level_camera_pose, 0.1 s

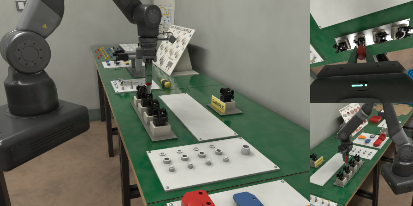R -25 266 965, 0 100 0, 12 0 -99, 23. Base. Camera 406, 0 35 94, 100 0 0
R494566491500600500512500401023 B500500500

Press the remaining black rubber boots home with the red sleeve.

R494567491500600500512500401013
